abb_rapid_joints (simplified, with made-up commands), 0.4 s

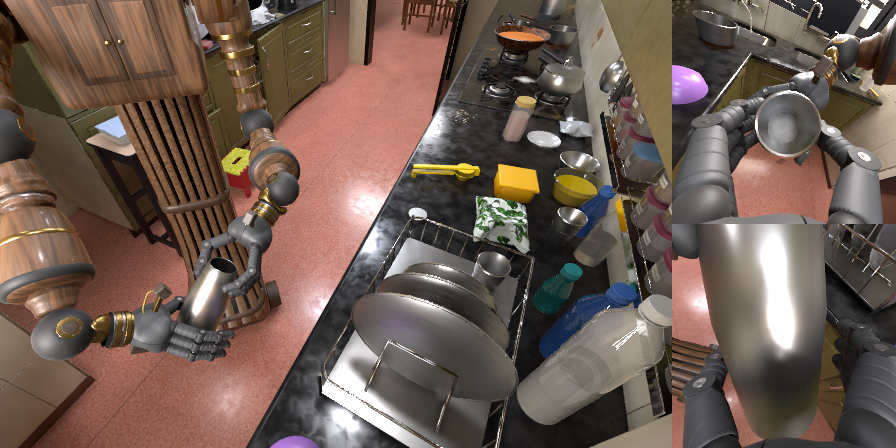R joints 59 -9 2 51 -74 -33, 629 54 100, -17 78 -60, 95 29 12, 118, tips 0 -69 145, 23 67 147, 0 67 147, -23 67 147. L joints 1 4 97 -114 54 -139, 599 96 185, 63 -72 -30, -67 -69 27, 60, tips 0 41 145, 23 -29 146, 0 -37 147, -23 -35 147. Torso joints 948. Camera 1033 183 721, -66 24 -71, 33 94 0
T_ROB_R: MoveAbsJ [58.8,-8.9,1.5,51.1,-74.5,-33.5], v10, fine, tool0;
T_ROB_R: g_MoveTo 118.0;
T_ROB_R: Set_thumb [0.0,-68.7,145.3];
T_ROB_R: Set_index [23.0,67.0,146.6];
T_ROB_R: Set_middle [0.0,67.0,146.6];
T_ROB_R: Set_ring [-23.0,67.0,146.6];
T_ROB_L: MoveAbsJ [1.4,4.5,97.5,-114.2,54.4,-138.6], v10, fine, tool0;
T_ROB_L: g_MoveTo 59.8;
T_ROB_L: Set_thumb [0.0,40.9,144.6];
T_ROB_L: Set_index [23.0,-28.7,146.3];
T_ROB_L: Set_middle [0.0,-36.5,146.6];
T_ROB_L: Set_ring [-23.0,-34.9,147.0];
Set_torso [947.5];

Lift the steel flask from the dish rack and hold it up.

T_ROB_R: MoveAbsJ [58.3,-9.7,1.2,50.9,-72.5,-33.7], v40, fine, tool0;
T_ROB_R: g_MoveTo 117.7;
T_ROB_R: Set_thumb [0.0,-69.0,144.9];
T_ROB_R: Set_index [23.0,66.6,146.5];
T_ROB_R: Set_middle [0.0,66.6,146.5];
T_ROB_R: Set_ring [-23.0,66.6,146.5];
T_ROB_L: MoveAbsJ [1.2,4.6,97.6,-114.0,54.4,-138.5], v10, fine, tool0;
T_ROB_L: g_MoveTo 45.0;
T_ROB_L: Set_thumb [0.0,7.6,135.8];
T_ROB_L: Set_index [23.0,-12.8,142.2];
T_ROB_L: Set_middle [0.0,-14.7,142.2];
T_ROB_L: Set_ring [-23.0,-13.9,142.6];
